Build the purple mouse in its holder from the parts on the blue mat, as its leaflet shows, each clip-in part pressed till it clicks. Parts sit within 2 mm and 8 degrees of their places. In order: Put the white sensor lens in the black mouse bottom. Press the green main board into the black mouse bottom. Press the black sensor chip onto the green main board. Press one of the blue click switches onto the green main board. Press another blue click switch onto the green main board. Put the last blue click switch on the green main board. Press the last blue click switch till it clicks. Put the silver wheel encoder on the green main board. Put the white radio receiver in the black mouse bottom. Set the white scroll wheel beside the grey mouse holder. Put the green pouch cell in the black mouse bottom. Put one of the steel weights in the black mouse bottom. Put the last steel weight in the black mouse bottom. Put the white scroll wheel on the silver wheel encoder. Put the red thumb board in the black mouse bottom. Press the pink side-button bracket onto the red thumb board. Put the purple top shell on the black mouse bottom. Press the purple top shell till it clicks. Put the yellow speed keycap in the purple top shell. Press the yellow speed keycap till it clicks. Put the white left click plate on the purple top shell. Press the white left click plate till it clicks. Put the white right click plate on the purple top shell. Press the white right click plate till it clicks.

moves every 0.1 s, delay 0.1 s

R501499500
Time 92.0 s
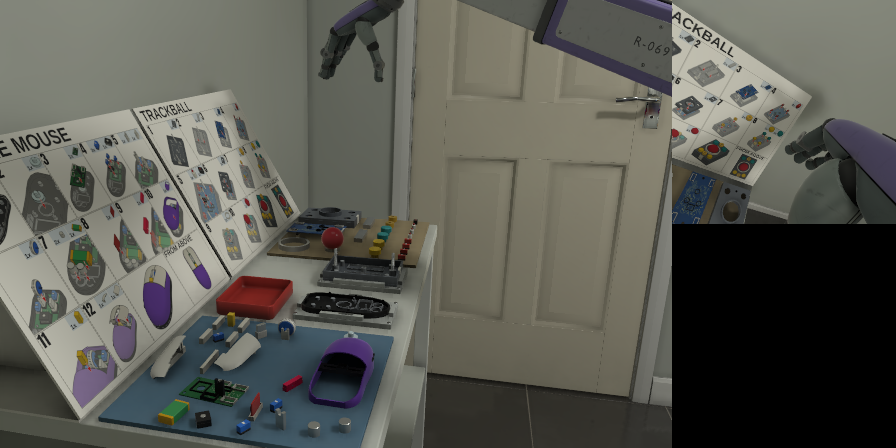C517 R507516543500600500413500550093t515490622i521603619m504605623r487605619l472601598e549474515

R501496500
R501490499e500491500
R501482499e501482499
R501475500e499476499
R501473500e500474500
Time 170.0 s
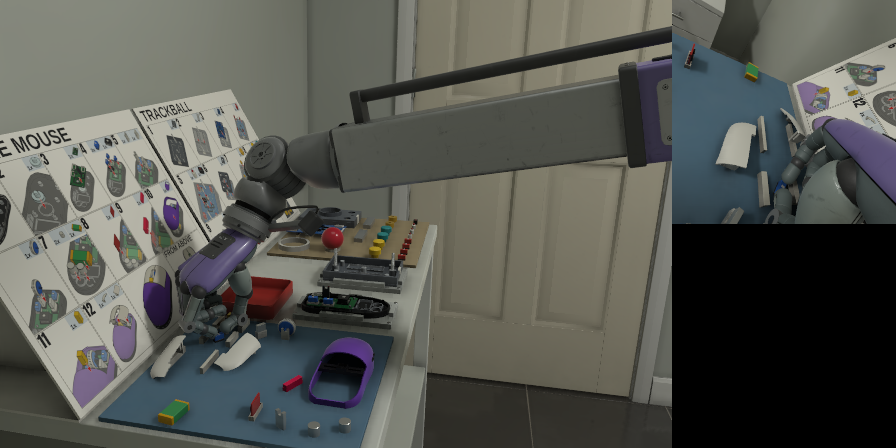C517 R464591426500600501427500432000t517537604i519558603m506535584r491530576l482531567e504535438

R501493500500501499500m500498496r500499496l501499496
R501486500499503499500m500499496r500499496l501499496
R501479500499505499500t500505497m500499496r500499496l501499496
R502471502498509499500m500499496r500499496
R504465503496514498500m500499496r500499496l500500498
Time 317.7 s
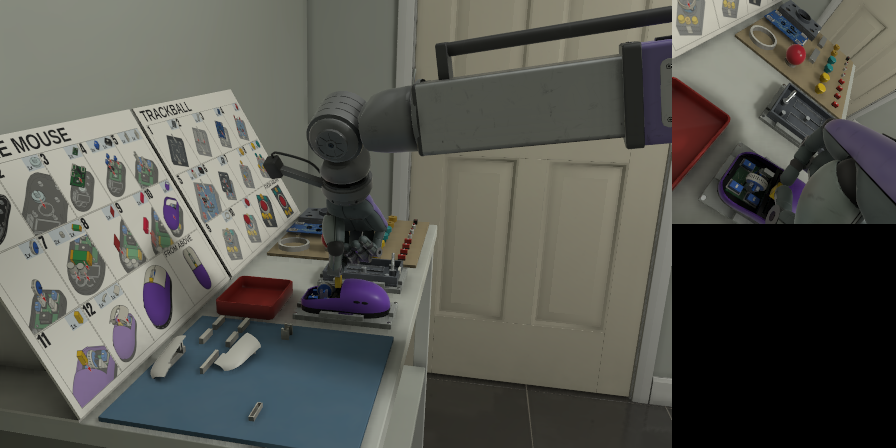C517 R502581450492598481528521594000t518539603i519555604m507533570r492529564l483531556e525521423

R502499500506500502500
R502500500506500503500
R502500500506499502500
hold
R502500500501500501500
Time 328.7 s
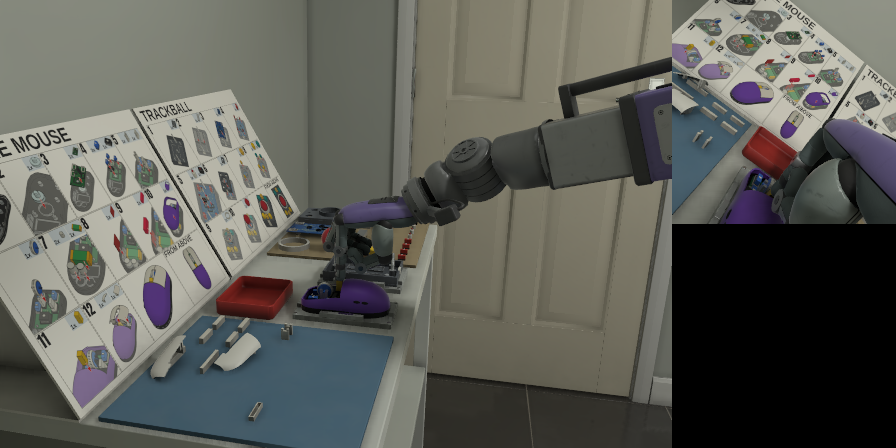C517 R503579451466594501408467521000t522545580i518548619m506536587r491532578l481532571e566533434

R501480500i500501500
R501485500
R501493500
R500497500
hold
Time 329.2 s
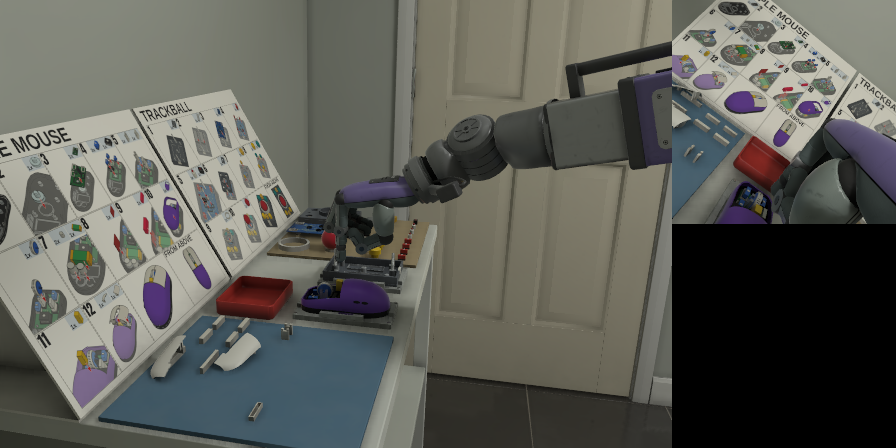C517 R503572450466594501408467521000t522545580i518549619m506536587r491532578l481532571e566527434

hold
Rt499500502i499503501
Rt498498513i498516504
Rt496480535i497535504
Rt495458538i499544499
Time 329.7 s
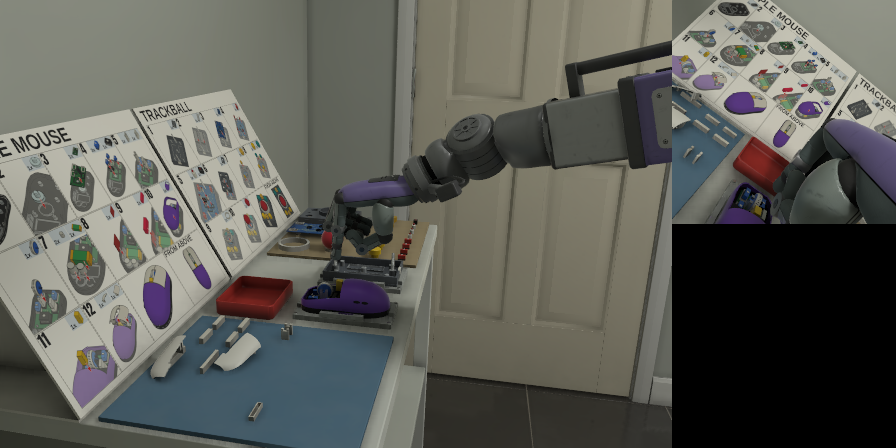C517 R503572450466594501408467521000t521544589i516560622m506536587r491532578l481532571e566527434

Rt495449525i500536496l501500500
Rt498467508
Rt499483500
Rl501501500
hold
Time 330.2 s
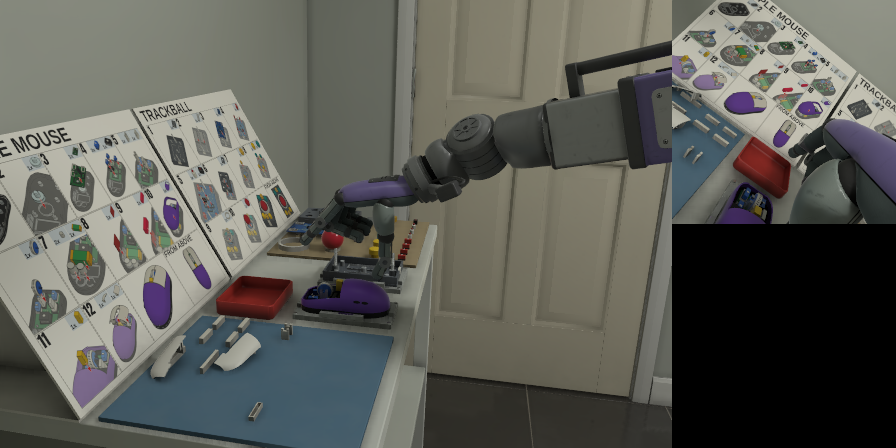C517 R503572450466594501408467521062t515492622i516603619m506536587r491532578l481532571e566527434

R498499498499494498500t500504500i500497501
R492499493499483495500t500508500i500493502l501500500
R488499489499475492500t500511500i500491503
R487499487499472491500t500510499i500491502
R486499487499472491500t500510493i500491497
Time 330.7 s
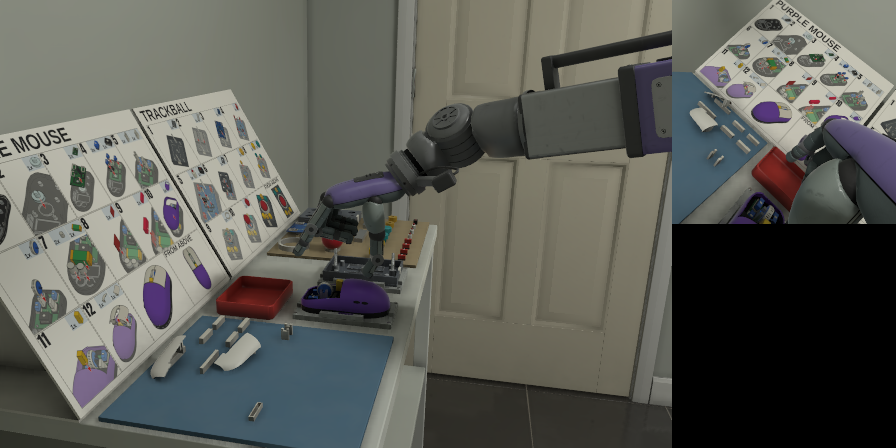C517 R499572447475597493403475497050t515500622i516595621m506536587r491532578l482532571e560525439

R486499487500472491500t500511487i499491491
R486498486501472492500t500510487i500491486
R487499485502472492500t501509491i501491487
R486499485502472492500t501509494i502490492
R486499485503472492500t501510496i501490497
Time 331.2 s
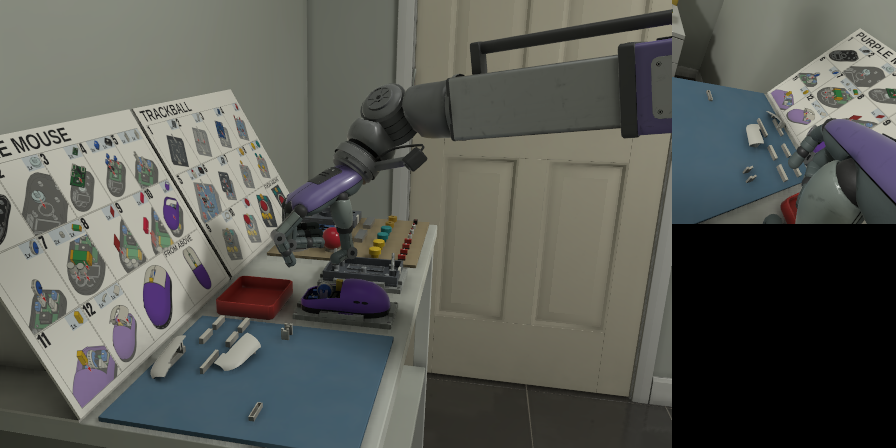C517 R493572439496599488414490449025t516517607i516579607m506536587r491532578l482532571e540521448

R486499485505472492500t501506498
R487498485505472493500t500504499i500498499m500500498r500499498l501500499
R487498484506472494500t500499500i500499500m501500500r500500499l501500500
R487499484506472494500t500502500i500496500m500500501
R488499484507472495500t500499500i500499500m500500501
